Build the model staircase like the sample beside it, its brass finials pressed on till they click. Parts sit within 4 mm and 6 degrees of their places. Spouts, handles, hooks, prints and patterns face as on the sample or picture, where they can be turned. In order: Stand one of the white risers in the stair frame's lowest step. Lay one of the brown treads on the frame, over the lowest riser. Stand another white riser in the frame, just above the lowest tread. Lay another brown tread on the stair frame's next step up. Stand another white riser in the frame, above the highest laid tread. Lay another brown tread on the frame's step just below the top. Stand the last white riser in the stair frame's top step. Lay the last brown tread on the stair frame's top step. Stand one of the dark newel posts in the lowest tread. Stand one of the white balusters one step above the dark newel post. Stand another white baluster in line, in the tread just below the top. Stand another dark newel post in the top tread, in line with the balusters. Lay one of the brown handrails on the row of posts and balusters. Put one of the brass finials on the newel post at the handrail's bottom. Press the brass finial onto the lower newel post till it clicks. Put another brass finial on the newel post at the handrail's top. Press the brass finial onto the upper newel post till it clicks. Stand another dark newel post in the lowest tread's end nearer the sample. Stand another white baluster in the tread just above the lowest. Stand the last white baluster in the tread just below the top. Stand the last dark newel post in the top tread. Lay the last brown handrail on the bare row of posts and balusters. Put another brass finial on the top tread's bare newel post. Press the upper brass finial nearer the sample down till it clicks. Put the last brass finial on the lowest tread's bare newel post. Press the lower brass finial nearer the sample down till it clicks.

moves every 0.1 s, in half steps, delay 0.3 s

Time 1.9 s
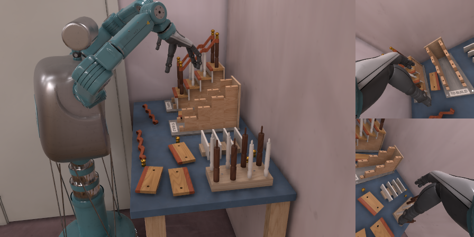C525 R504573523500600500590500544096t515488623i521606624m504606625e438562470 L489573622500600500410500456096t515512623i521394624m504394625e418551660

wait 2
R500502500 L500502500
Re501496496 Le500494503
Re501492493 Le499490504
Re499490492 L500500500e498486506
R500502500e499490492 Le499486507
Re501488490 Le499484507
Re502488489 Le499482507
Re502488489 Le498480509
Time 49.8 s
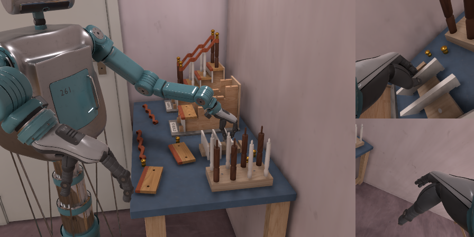C525 R463583362506600500599494487096t515488623i521606624m504606625e379569389 L552660553500600500401500489003t515462624i521444625m504444626e464607585

L466416537
L455420549500502500500
L445428555501502498500
L439434558501504498500
L435442560
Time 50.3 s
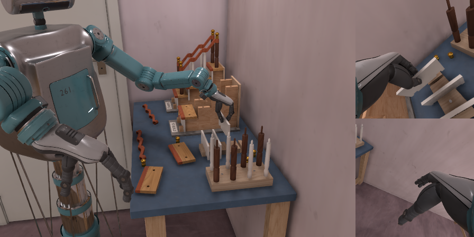C525 R463583362506600500599494487096t515488623i521606624m504606625e379569389 L547641558501600500401501490003t516462624i521444625m504444626e463605594

L432448563
L433460572
L435472581t501485495
L441486589500498503500
L449498593
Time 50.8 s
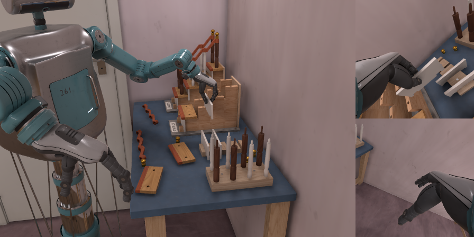C525 R463583362506600500599494487096t515488623i521606624m504606625e379570389 L531625574503600501400503492003t516462624i521444625m504444626e453601614

L457508595500498503500
L466518598500496503500
L480534588499496502500
L494546574
L509554548502498501500
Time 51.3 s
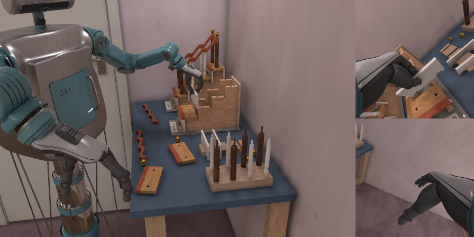C525 R463583362506600500599494487096t515488623i521606624m504606625e379570389 L517623598501600501400501490003t515463625i521444625m504445626e434595632

L517552526
L518538510
L510524504500500500500
L506510500
hold
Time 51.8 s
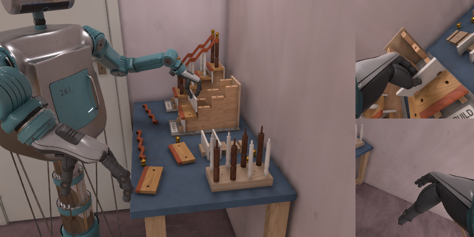C525 R463583362506600500599494487096t515488623i521606624m504606625e379570389 L517635612500600500401500488003t515463625i521444625m504445626e424598633

L500500500
hold
Lm500507496
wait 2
L506504500502504501500
L510508501500506503500
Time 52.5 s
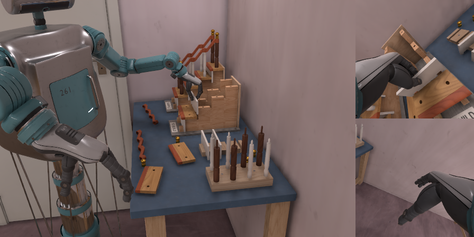C525 R463583362506600500599494487096t515488623i521606624m504606625e379569389 L518637612500600500401500488003t515463625i521444625m504445626e425599632

L510512501500506503500
L506514500
L503518500
L501522498
L500526500
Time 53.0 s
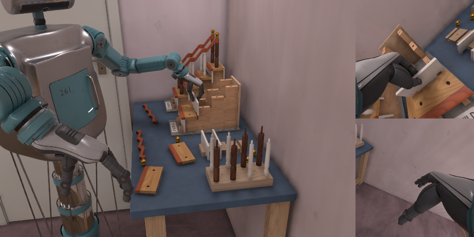C525 R463583362506600500599494487096t515488623i521606624m504606625e379569389 L520639612499600501400499492003t515463625i521444625m503445625e427598632

L500528500
L500524500
L500520500
hold
L500504500
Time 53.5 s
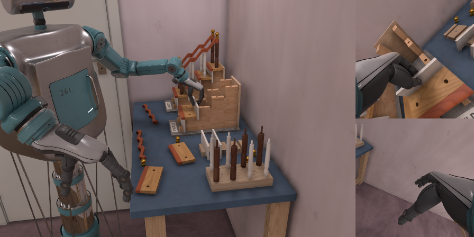C525 R463583362506600500599494487096t515488623i521606624m504606625e379569389 L520645612499600501400499492003t515463625i521445625m503445625e426600631

hold
hold
Lt500484494m501507497
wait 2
Lt500492497i500505498m500504498
L500502500t501500500i500501500m499500500
Lt500501500i500499500m500499500
Lt500501500i500498500m500498500
Lt500502500i500498500m500498500
L500500500t500499500i500500499m500500499
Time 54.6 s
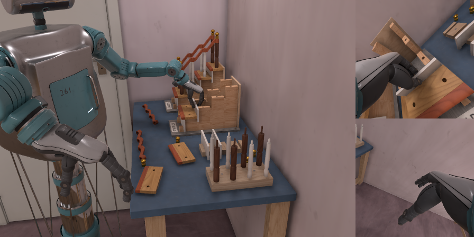C525 R463583362506600500599494487096t515488623i521606624m504606625e379569389 L520648612499600501400499492005t515464625i521444626m503444625e426601630

L500492500t500505500i500495500m500495500
L500480500t500502500i500497500m500497500
L500464500t500507499i500492500m501492500
L500452503t500510500i500489500m501489500
L495440512500494500500t500515500i500484500m501484500
L489434522498486499500t500518500i500482500m500482500
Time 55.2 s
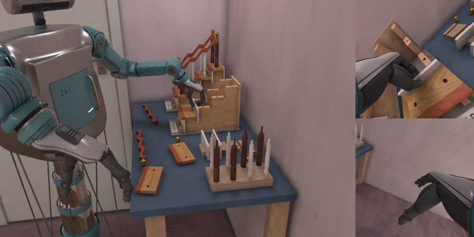C525 R463583362506600500599494487096t515488623i521606624m504606625e379569389 L520645612499600501400499492014t515468625i521439625m503439625e426601630

L478434529497474495500t500519500i500482500m500482500
L465442531497462492500t500519500i500482500m500482500
L456458544497452492500t500516500i500485500m500484500
L453476557495446490500
L454488569494442489500
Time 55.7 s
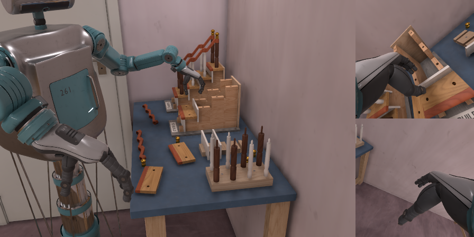C525 R463583362506600500599494487096t515488623i521606624m504606625e379569389 L517629617502600499402502478060t515490625i521415625m504416625e425597633

L459494573494440489500
L467508575494442489500e473522482
L477526573494442489500
L492550562494442489500
L505572546494442489500
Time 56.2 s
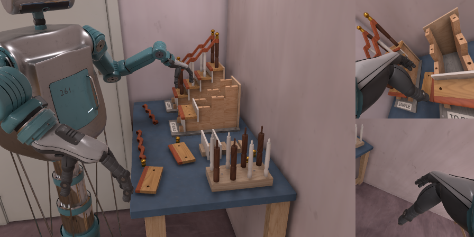C525 R463583362506600500599494487096t515488623i521606624m504606625e379570389 L505624633513599497426507433085t515503625i521403625m504403625e414604629

L514586533492442488500
L519592521492442488500
L524594512494448489500e542534449
L526594509495456490500e544524456
L523584507497472495500
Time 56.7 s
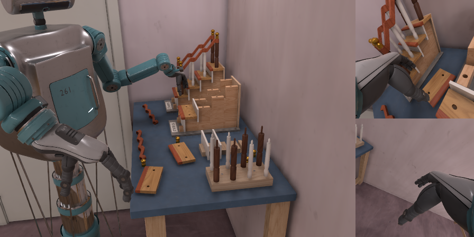C525 R463583362506600500599494487096t515488623i521606624m504606625e379570389 L505640647524597499471506404085t515503625i521403625m504403625e414613620

L520568501498486496500
L514546502
L509528502
L504514501500500500500
hold
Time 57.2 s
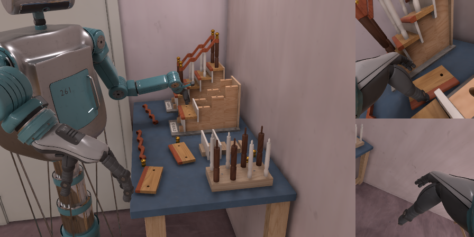C525 R463583362506600500599494487096t515488623i521606624m504606625e379570389 L511661649530595503500503400085t515503625i521403625m504403625e424619609

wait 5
L499500502
hold
hold
L503506500
L507512498
L511520496
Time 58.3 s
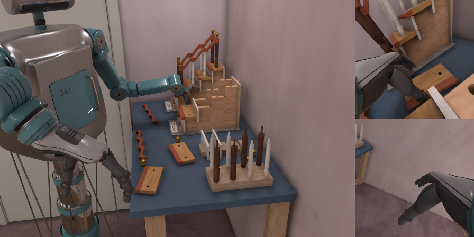C525 R463583362506600500599494487096t515488623i521606624m504606625e379570389 L512664649530595503500504400085t515503625i521403625m504403625e425620608

L514524493499500502500
L510524495
L504522501
L503516505
L502508510
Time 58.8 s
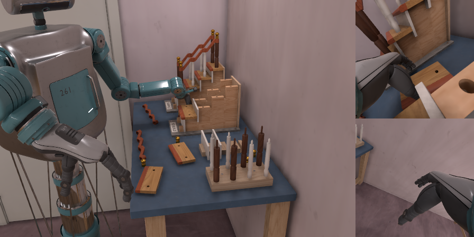C525 R463583362506600500599494487096t515488623i521606624m504606625e379570389 L514668648529596503500503400085t515503625i521403625m504403625e428620607

L500502513
L500500513
L500500503
L501500493
hold
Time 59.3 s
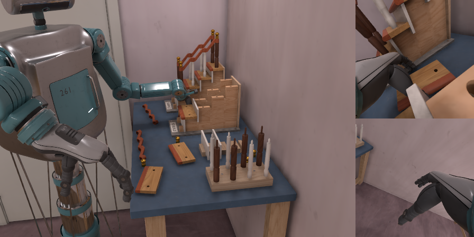C525 R463583362506600500599494487096t515488623i521606624m504606625e379570389 L515671650529596503500503400085t515503625i521403625m504403625e430619606

hold
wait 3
L498504496
L498508496501502498500
L500512497
L501512498
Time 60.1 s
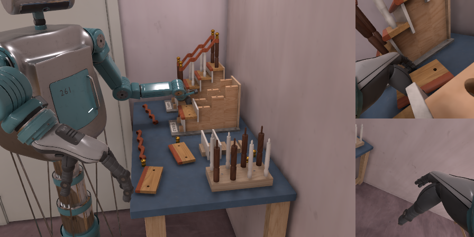C525 R463583362506600500599494487096t515488623i521606624m504606625e379570389 L515671650529596503500503400085t515503625i521403625m504403625e430619606

hold
hold
L500500500
Lt500496500i500505500m500505500
hold
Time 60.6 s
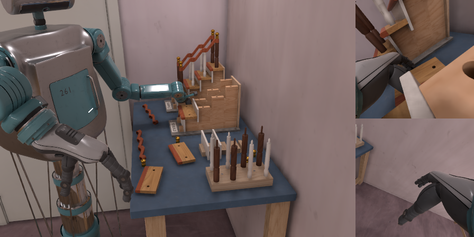C525 R463583362506600500599494487096t515488623i521606624m504606625e379570389 L515673649530595503499504400085t515503625i521403625m504403625e429620606

Lt500496500i500505500m500505500
Lt500496500i500505500m500505500
Lt500501500i501500500m500505500
Lt501500500i500501500m499500500
Lt500490501i500506501m500502500
Lt501479500i499512500m500504499
Lt501473499i499516500m501508499
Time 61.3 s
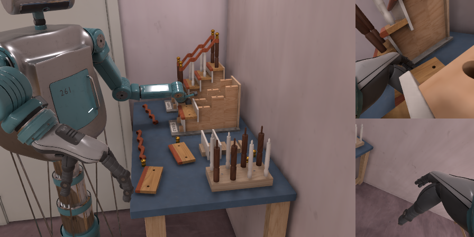C525 R463583362506600500599494487096t515488623i521606624m504606625e379570389 L515674649530595503499504400076t515500624i521409625m504409625e429620606

Lt501475499
Li500517500m500509500
hold
hold
hold
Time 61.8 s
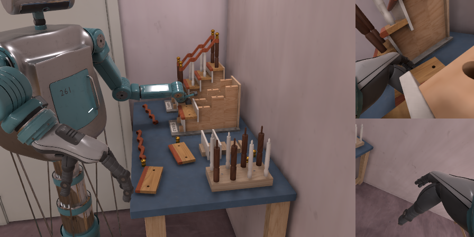C525 R463583362506600500599494487096t515488623i521606624m504606625e379570389 L515673649530595503499504400073t516498625i521410626m504409625e429620606

L500492500
L500478500
L500458500
L500436500e494492519
L500414500e498488524
L502398501497500500500e502486525
L501390498497506500500e503482527
L501384498497516500500e502478534
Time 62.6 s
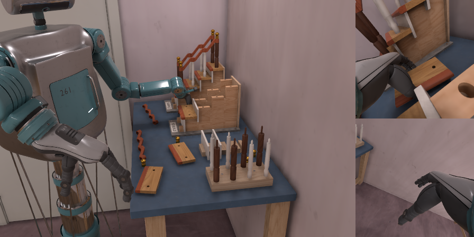C525 R463583362506600500599494487096t515488623i521606624m504606625e379570389 L515665649530595503499504400073t515498625i521410626m504409625e428619607

L501384498497528500500e496472541
L500386500498538499500t500475499
L501386498498544499500
L503386497498548499500
L505384494498550499500
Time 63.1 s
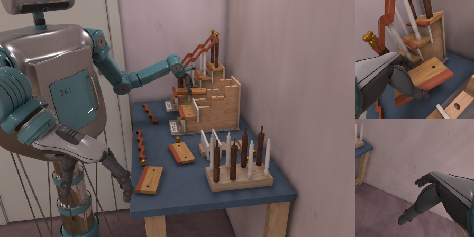C525 R463583362506600500599494487096t515488623i521606624m504606625e379570389 L515636649530595498488502401073t515498625i521410626m504410625e428614616

L505386491498548499500
L507394485500546500500e523448538
L507408480500544500500e522450532
L509436471500536500500
L513466464500530500500
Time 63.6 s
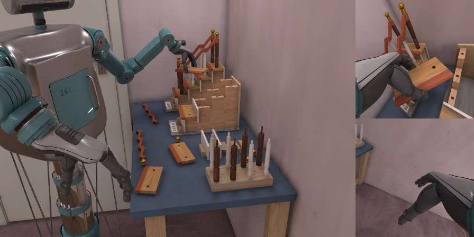C525 R463583362506600500599494487096t515488623i521606624m504606625e379570389 L516606647527595485448501415073t514498625i521410626m504409625e430603627

L518498449501530498500
L522524437500536497500
L527538423500544500500
L529544417500548500500
L527546426501546498500
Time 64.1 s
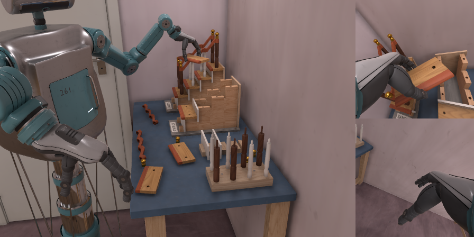C525 R463583362506600500599494487096t515488623i521606624m504606625e379569389 L519592638521595478422502437073t514498625i521410626m504409625e435595631

L518552442501538498500
L510570461500532500500
L505588478500528500500
L502602489500520500500
L500604494500512500500
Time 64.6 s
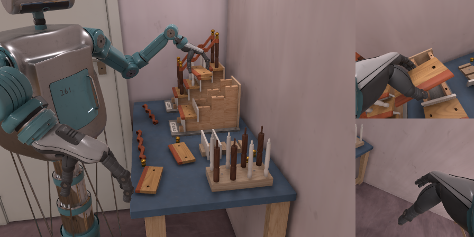C525 R463583362506600500599494487096t515488623i521606624m504606625e379569389 L525604619511595472404503472073t514498625i521410626m504409625e436599628

L500592497500506500500
L500574500
L500550500
L500530500t502475499
L500512500
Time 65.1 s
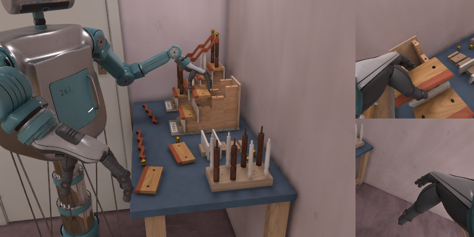C525 R463583362506600500599494487096t515488623i521606624m504606625e379569389 L525629615506595471401502488073t514498625i521410626m504409625e430607623

hold
hold
hold
hold
L500504497500498500500
L500508497
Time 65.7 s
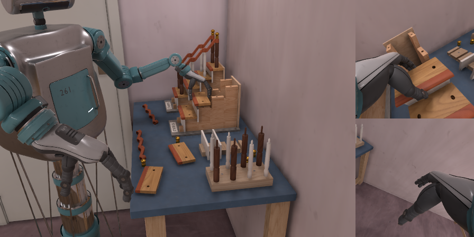C525 R463583362506600500599494487096t515488623i521606624m504606625e379569389 L525637615506596471401503488073t515498625i521410626m504409625e429610621

L500512497500498500500
L500514500
L500516500
L500512500
L500508500
L500502500
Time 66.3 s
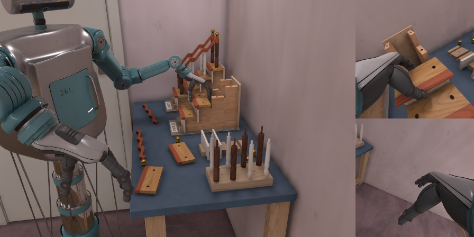C525 R463583362506600500599494487096t515488623i521606624m504606625e379569389 L525639614506596471401503487073t515498625i521410626m504409625e428610620

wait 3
L500500500t501487500i499508500m500504499
L500502500t500501500i500501500m500501500
Li500499500m500499500
Lt500501500i500498500m500498500
Lt500501500i500498500m500497500
L500500500t500499500i501500500m500499500
L500492503t500505500i500494500m500494500
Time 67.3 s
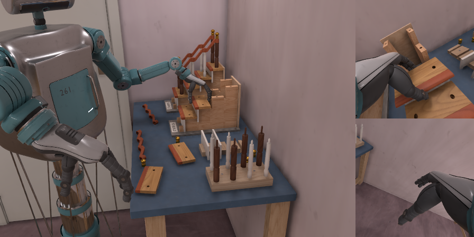C525 R463583362506600500599494487096t515488623i521606624m504606625e379569389 L525641614506596471401503487078t515501624i521408625m504408625e428611619

L499482504t500499500i500501500m500503500
L496466502t500491500i499509500m500509500
L494450495m500512500
L494434476t500489500i500511500m500512500
L493426457500500503500t500489500i500511500m500512500
L493420438502500504500t500490500i500511500m500512500
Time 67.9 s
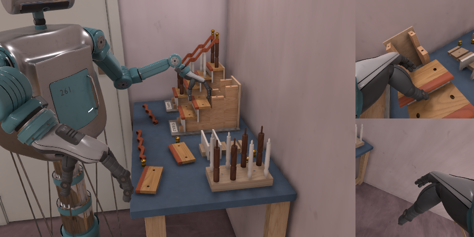C525 R463583362506600500599494487096t515488623i521606624m504606625e379569389 L525636615506596471401503487071t515497625i521412626m504411625e428610621

L496422425505502504500t500490500i500512500m500512500
L500436418506502505500t500491500m500505500
L505454412506502505500t500490500i500506500m500505500
L515486410507502504500t501498499i500504499
L523518412510502504500t501489497i500510497m500507498
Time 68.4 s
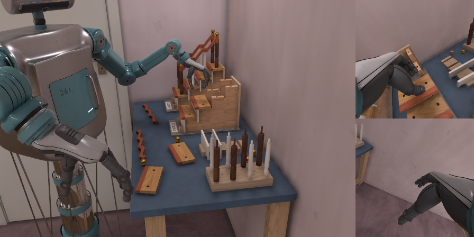C525 R463583362506600500599494487096t515488623i521606624m504606625e379569389 L523617600504596474401501487039t515483625i521428626m504429626e433606623

L528546416511500502500t500497500i500502500m500502500
L531564418511500502500t500495500i500502500m500501500
L531574421513502500500t501489498i500506499m500503499
L531578424516502500500t500502500i500499500m500499500
L529580427517500499500t500503501i500497501
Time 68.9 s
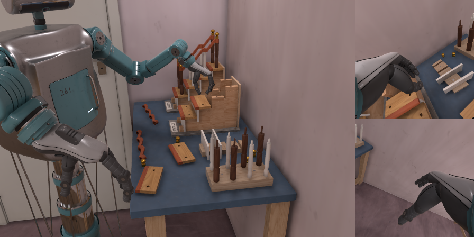C525 R463583362506600500599494487096t515488623i521606624m504606625e379569389 L528619578500599483401498488022t515472623i521436624m504434625e446604617

L529578430517500499500t499506502m500498501
L526574436513500498500i500497501
L523568446508500499500
L516556461
L510542477501500498500
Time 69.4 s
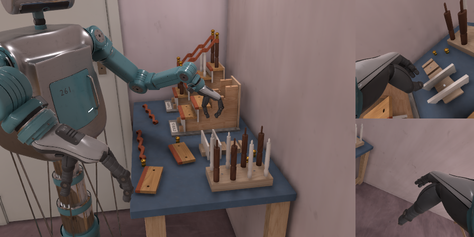C525 R463583362506600500599494487096t515488623i521606624m504606625e379569389 L536640559500600497401499488024t515473624i521435625m504434625e454609601

L505528488
L501520496
L500512500
hold
hold
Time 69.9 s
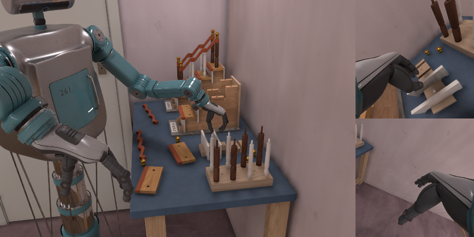C525 R463583362506600500599494487096t515488623i521606624m504606625e379569389 L539652551500600500401500488024t515473625i521434626m504434625e456612591

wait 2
L500506500
L500512500500502500500
L498520499
L498526499
L500534500
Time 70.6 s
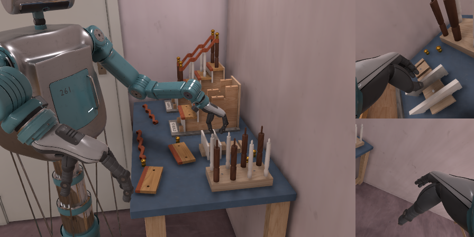C525 R463583362506600500599494487096t515488623i521606624m504606625e379569389 L539654551501600500401501488024t515473625i521434626m504434625e455613590

L500536500t500496500i500504500m500503500
L500528500t500494500i500506500m500505500
L500518500t500494500i500506500m500505500
Lt500494500i500506500m500505500
Lt500495500i500506500m500505500
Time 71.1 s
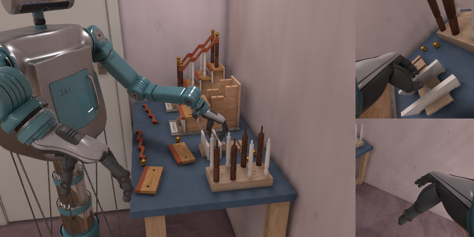C525 R463583362506600500599494487096t515488623i521606624m504606625e379569389 L539661551500600500401500489021t515471625i521436626m504435625e454614589

Lt500495500i500506500m500505500
Lt500495500i500507500m500505500
Lt500499499i500501499m500505500
Lt500495498i500505498m500501499
Lt501489496i499508496m500502498
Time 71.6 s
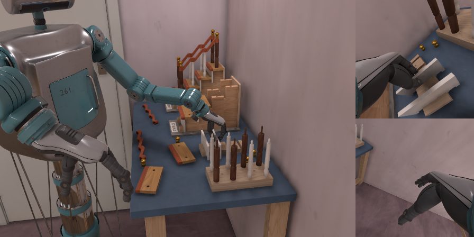C525 R463583362506600500599494487096t515488623i521606624m504606625e379569389 L539663551501600500401501489006t515464625i521443626m504443625e453614589

Lt501482494i499511496m500503498
Lt502481494i499512496m501504498
hold
Lt502483494i499513495m501505498
L500492500
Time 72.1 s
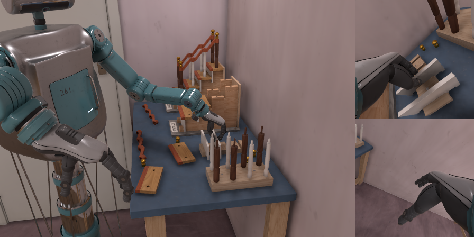C525 R463583362506600500599494487096t515488623i521606624m504606625e379569389 L539663551501600500401501489004t515463624i521445626m504444625e453614589

L499480502
L499460502
L499444504
L494424516
L488412532500502500500e509480545
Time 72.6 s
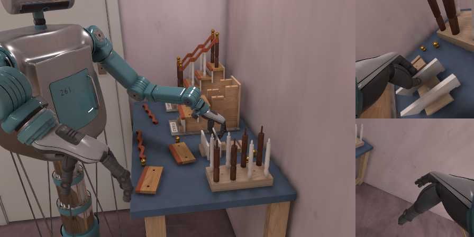C525 R463583362506600500599494487096t515488623i521606624m504606625e379569389 L539660551501600500401501489003t515463625i521445626m505444625e453614589

L484408547498502499500
L478408553498504499500
L473410559498504499500
L471416565498502499500
L470424575
